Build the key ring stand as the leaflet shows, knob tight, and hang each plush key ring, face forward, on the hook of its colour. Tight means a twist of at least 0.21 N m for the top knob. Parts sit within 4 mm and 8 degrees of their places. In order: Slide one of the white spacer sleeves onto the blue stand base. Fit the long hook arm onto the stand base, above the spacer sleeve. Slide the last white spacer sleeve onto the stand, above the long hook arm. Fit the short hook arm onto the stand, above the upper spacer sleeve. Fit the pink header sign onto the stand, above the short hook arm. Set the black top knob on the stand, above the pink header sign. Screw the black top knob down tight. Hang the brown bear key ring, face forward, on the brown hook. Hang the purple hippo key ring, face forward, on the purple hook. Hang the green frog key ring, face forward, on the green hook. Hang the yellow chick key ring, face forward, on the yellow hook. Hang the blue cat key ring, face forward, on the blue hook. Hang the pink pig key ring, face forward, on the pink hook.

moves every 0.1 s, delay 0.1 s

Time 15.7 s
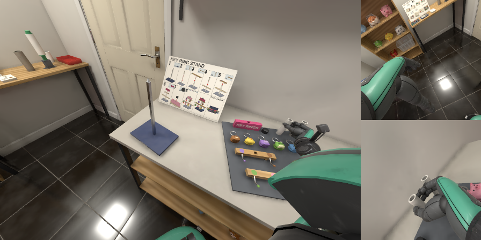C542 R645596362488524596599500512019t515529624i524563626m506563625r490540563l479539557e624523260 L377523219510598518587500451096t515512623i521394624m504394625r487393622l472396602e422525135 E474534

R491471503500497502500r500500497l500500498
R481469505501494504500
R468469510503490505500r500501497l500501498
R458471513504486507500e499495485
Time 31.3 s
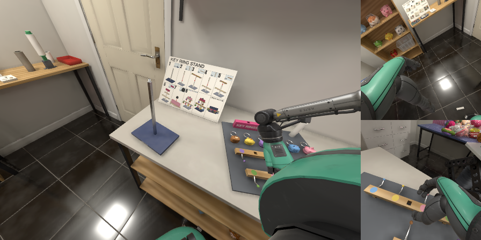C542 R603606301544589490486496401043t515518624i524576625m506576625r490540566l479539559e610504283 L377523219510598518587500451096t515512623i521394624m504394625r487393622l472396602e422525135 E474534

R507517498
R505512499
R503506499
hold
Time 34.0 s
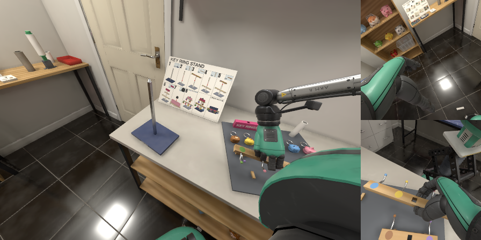C542 R582586308541591498460516409020t515530624i523565625m506565625r490540559l479540553e608494276 L377523219510598518587500451096t515512623i521394624m504394625r487393622l472396602e422525135 E474534

R461470506511514504500
R467479500510509504500
R475487498508506503500r499501499l500501499
R485494498505504502500
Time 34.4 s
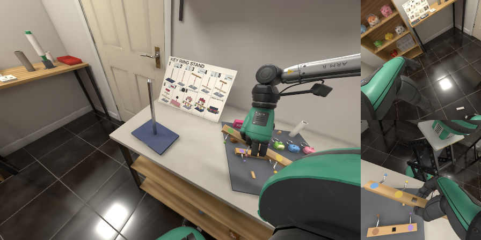C542 R569577309537593504447525419020t515530624i523565625m506565625r490541557l479541552e607491271 L377523219510598518587500451096t515512623i521394624m504394625r487393622l472396602e422525135 E474534

R494498499
R498499500501500501500r500502499
hold
hold
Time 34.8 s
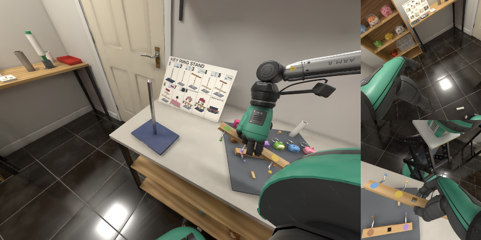C542 R566576309536593507445527421020t515530624i523565625m506565625r490543556l478542551e607490269 L377523219510598518587500451096t515512623i521394624m504394625r487393622l472396602e422525135 E474534

B500502503
B500507510
B500514521
R498499499 B500521533
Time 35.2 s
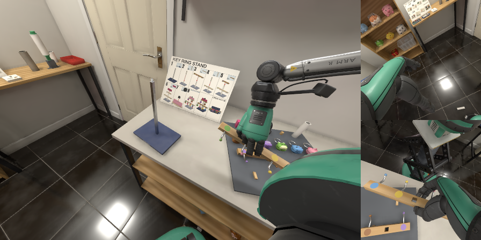C542 R566576309535593507445526421020t515530624i523565625m506565625r490543556l478542551e606490269 L377523219510598517587500451096t515512623i521394624m504394625r487393622l472396602e421525135 E474534

R497498498500500499500 B499528543
B499535552
B498540560
R499499499 B498544567
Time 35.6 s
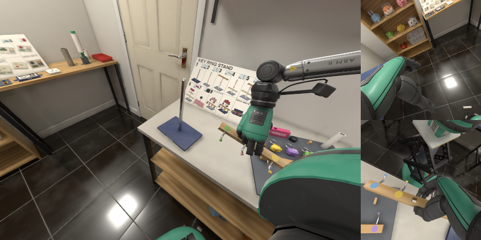C542 R566576309536593506445527421020t515530624i523565625m506565625r490543556l478542551e607490269 L377523219510598517587500451096t515512623i521394624m504394625r487393622l472396602e421525135 E474534

B497548573
B497550576
B497551578
B497551578
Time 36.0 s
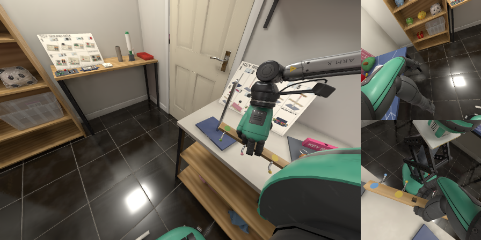C542 R567576309536593506445527421020t515530624i523565625m506565625r490543556l478542551e607490269 L377524219510598518587500451096t515512623i521394624m504394625r487393622l472396602e422525135 E474534

B497551577
B497549574
B498545569
B498541563
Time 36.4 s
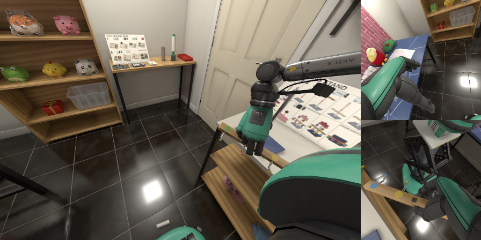C542 R567576309536593506445527421020t515530624i523565625m506565625r490543556l478542551e608490270 L377524219510598518587500451096t515512623i521394624m504394625r487393622l472396602e422525135 E474534

B499536555
B499530546
B499523536
B500517526
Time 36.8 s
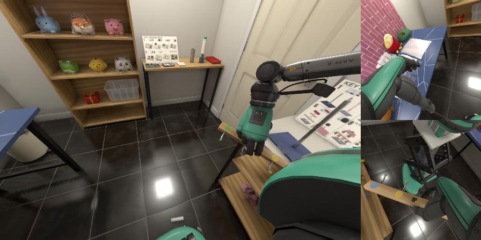C542 R567576309536593507445527421020t515530624i523565625m506565625r490543556l478542551e608490270 L377524219511598518587500451096t515512623i521394624m504394625r487393622l472396602e423525135 E474534

B500509514
hold
hold
hold
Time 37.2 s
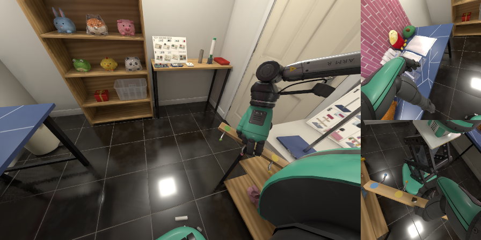C542 R567576309536593507445527421020t515530624i523565625m506565625r490543556l478542551e607490270 L377523219510598518587500451096t515512623i521394624m504394625r487393622l472396602e422525135 E474534

hold
hold
R499510506501502501500
R501524514503504501500
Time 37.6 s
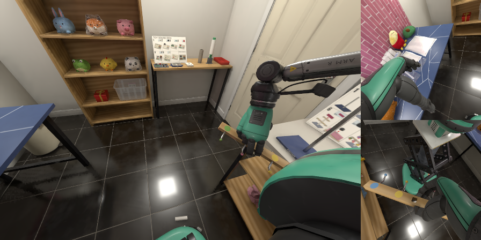C542 R567577310535593507444527422020t515530624i523565625m506565625r490543556l478542551e608491271 L377524219510598518587500451096t515512623i521394624m504394625r487393622l472396602e422525135 E474534

R502538522505506502500
R501546527506507503500
R500551528507508504500
R500553528508509504500
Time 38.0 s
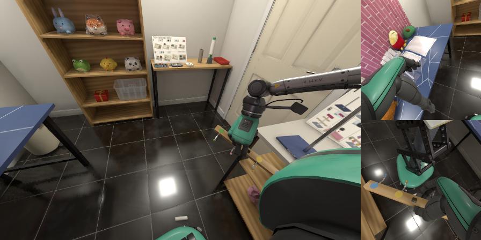C542 R567597320533594510435530430020t515530624i523565625m506565625r490543556l478542551e609500281 L377523219510598518587500451096t515512623i521394624m504394625r487393622l472396602e422525135 E474534

R500554527508509503500
R500554526507509503500
R499555524507510504500
R498556522508511504500t502529489
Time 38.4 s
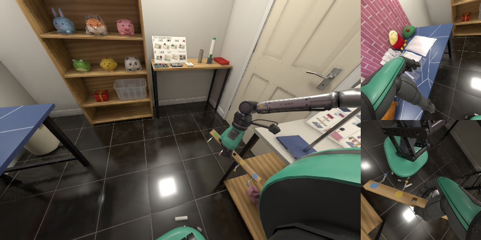C542 R567621332530594514424533444020t515530624i523565625m506565625r490543556l478542551e612519289 L377523219510598518587500451096t515512623i521394624m504394625r487393622l472396602e422525135 E474534

R498557520508511503500
R499558517507512503500e508584482
R499559512507513503500
R496559508507514503500
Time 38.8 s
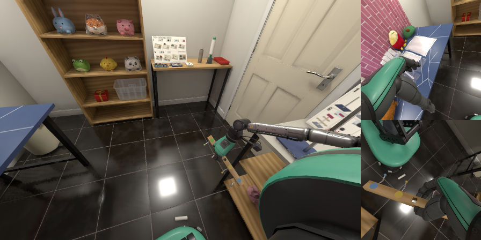C542 R566646338529594517414533462020t515530624i523565625m506565625r490543556l478542551e614552284 L377523219510598518587500451096t515512623i521394624m504394625r487393622l472396602e422525135 E474534

R495560501506515502500
R493560496506515501500
R490559492506514500500
R487558490506512500500
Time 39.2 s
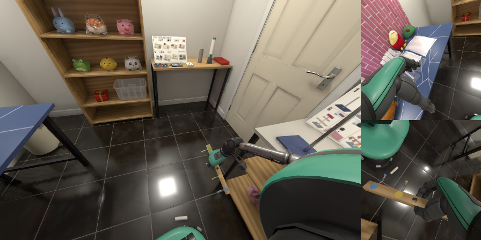C542 R564672337531593517407534484020t515530624i523565625m506565625r490543556l478542551e608571278 L377523219510598518587500451096t515512623i521394624m504394625r487393622l472396602e422525135 E474534

R483557489506511499500
R480555488507510498500
R476554487507509497500
R475552487507507496500
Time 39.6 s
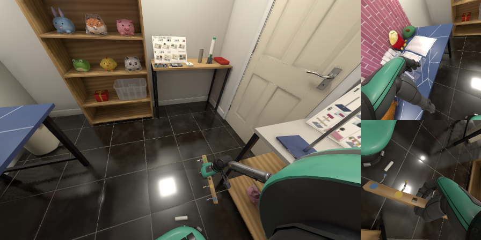C542 R556697331537591519407537502020t515530624i523565625m506565625r490543556l478542551e596588273 L377523219510598518587500451096t515512623i521394624m504394625r487393622l472396602e422525135 E474534

R475546488506506496500
R477538490505504497500
R482527492504503497500
R488518495503502498500
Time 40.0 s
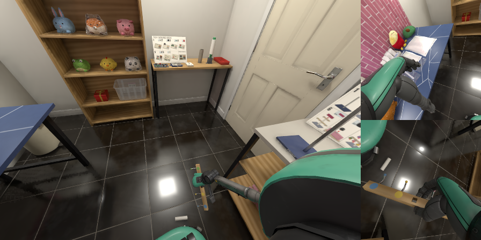C542 R548713327542588522409541510020t515530624i523565625m506565625r490543556l478542551e584597270 L377523219510598518587500451096t515512623i521394624m504394625r487393622l472396602e422525135 E474534

R494509497502501499500
hold
hold
R500499501
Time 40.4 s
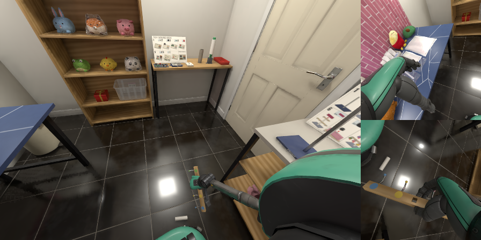C542 R546716326544587524410543512020t515530624i523565625m506565625r490543556l478542551e578600269 L377523219510598518587500451096t515512623i521394624m504394625r487393622l472396602e422525135 E474534

hold
hold
hold
R501499501
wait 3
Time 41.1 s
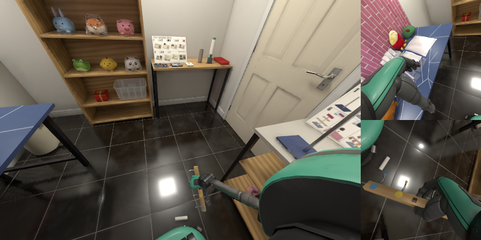C542 R546716326544587524410542512020t515530624i523565625m506565625r490543556l478542551e578600269 L377523219510598518587500451096t515512623i521394624m504394625r487393622l472396602e422525135 E474534

R500501500 L500501500
R500506499e497507496 L500505501e502503500
R500512498e497516492 L499511501e504508501
R501517498e498523491 L499517501e505515503
R500521500e497525493 L500521501e505519504
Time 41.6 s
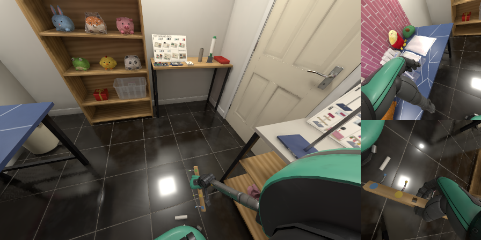C542 R547716324544587523410543512020t515530624i523565625m506565625r490543556l478542551e577602265 L377524219510598517587500451096t515512623i521394624m504394625r487393622l472396602e424525134 E474534

R501525499e494527495 L500525501499500500500e506522503
R500524499499500500500e495526496 L499524501e505522504
R500523499e497526496 L499523500e505523504
R500521500e499525495 L500521500500500499500e504524505
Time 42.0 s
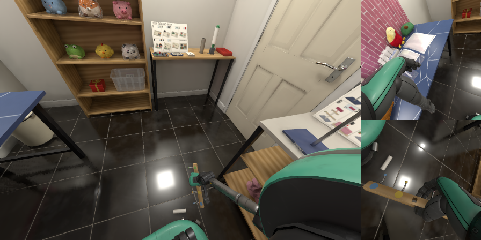C545 R550716319544587522410543512020t515530624i523565625m506565625r490543556l478542551e577602259 L379523215510598516587499451096t515512623i521394624m504394625r487393622l472396602e428524132 E474534

R499521500e499525495 L500521500e503524505
R500519500e500524495 L500519500e503524506
R500519499e500524495 L500519500e503524506
R500519500e500524495 L500518500e503524506
